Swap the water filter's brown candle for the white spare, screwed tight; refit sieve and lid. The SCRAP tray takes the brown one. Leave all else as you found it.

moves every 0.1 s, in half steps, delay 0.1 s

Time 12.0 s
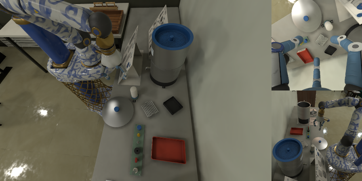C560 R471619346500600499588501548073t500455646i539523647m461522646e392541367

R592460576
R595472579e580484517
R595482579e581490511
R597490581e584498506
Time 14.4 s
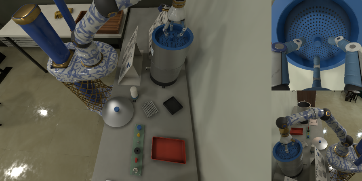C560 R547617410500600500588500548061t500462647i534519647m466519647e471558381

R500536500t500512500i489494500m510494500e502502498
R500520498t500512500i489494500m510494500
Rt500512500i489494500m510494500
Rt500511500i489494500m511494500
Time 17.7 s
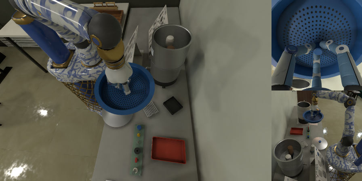C560 R480606312501600500600499493014t500488645i514508646m485508646e414543360

R433520402498520502500e487532458
R435532403500520500500e487536458
R438544407500522500500
R443560412498522500500
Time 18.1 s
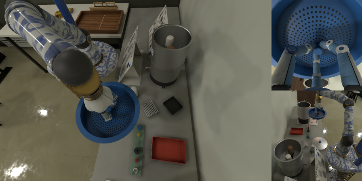C560 R464611290500600501598500478014t500488645i514508646m485508646e410550350

R448572422498524500500
R454586431498524500500e482558452
R464598441498524500500
R472608452498524500500
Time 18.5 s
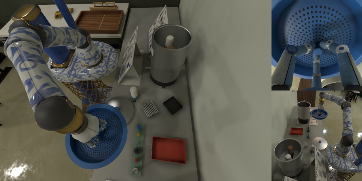C560 R453624274500600501593500463014t500488645i514508646m485508646e407562339

R480614465498522500500e482560465
R486616476498520500500
R491618483498520500500
R499622492498518500500
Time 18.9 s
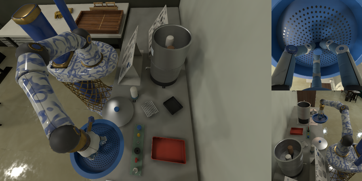C560 R446652263500600501584500446014t500488645i514508646m485508646e404575331

R504622497498516498500
R504622499498516498500
R504622501500518500500
R504618501500516500500
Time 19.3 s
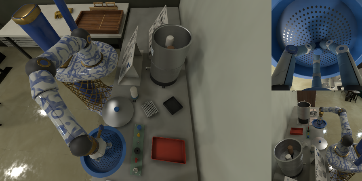C560 R446676262500600500577500436014t500488645i514508646m485508646e404588326

R504614501498512500500
R504592501498506498500
R502570502
R502548502
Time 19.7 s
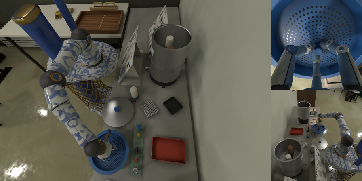C560 R446704262500600500570500429014t500488644i514508646m485508646e407603322

R502528502t500526483i461481466m538481467
R502520500
R502516500
hold
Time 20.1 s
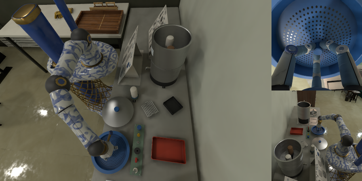C560 R446712262500600500570500429014t500489645i514509646m485508646e408609322

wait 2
R500500500
Rt500514492i477489486m522489486
Rt500500501i499500500m501500500
R500498500t500499500i501500500m499500500
